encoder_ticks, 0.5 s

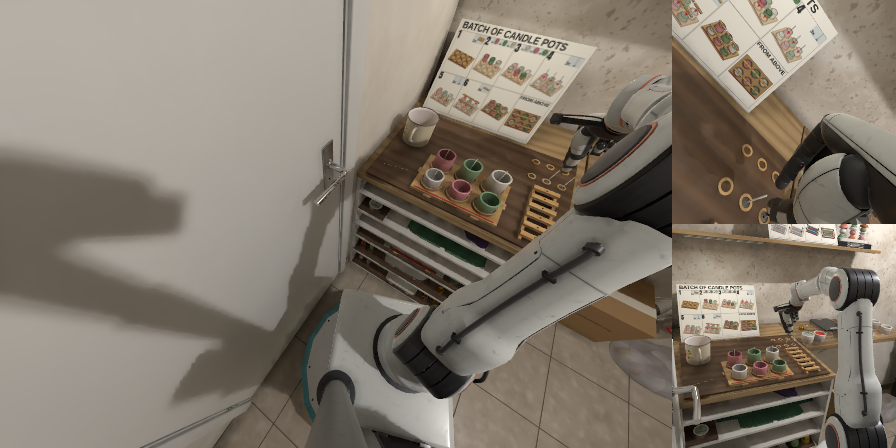R joints 34 18 91 -17 32 -18, 643 -405 97, -2 -26 -97, 92 -39 8, 3, tips 21 49 177, 22 84 179, 9 62 106, -14 57 94, -30 55 85. Torso joints 377. Camera 8 169 578, 50 11 -86, 21 -98 0
2432,2257,3078,1859,2413,1847,3,21,49,177,22,84,179,9,62,106,-14,57,94,-30,55,85,377

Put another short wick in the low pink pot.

2432,2256,3088,1854,2393,1862,3,21,48,177,22,84,179,9,62,106,-14,58,94,-30,56,84,377
